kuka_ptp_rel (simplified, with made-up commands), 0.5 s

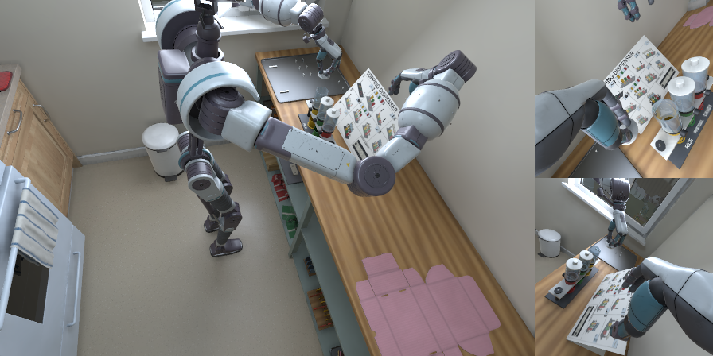R joints 82 44 -52 83 103 -90 -47, 717 -215 1241, 1 0 -100, 7 100 0, 84, tips 22 6 153, 30 110 155, 6 110 155. L joints 83 59 -76 122 65 -63 32, 605 153 1127, 1 0 -100, -83 55 -1, 7, tips 22 -38 153, 30 -63 154, 6 -66 154. Torso joints 562. Base. Camera -143 -871 2012, 25 51 -83, 93 -35 7

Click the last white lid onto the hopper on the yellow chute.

R: PTP_REL {A1 0.14, A2 -0.03, A3 0.01, A4 0.14, A5 -0.04, A6 -0.02, A7 0.17}
R: GRIP(84.5)
L: PTP_REL {A1 0.57, A2 -4.75, A3 0.11, A4 5.10, A5 0.45, A6 -1.73, A7 -0.38}
L: GRIP(0.0)
L: SET_thumb({thumb_x -1.3, thumb_y 2.4, thumb_z 0.3})
L: SET_index({index_x -0.5, index_y -0.9, index_z 0.2})
L: SET_middle({middle_x 0.0, middle_y -1.2, middle_z 0.1})
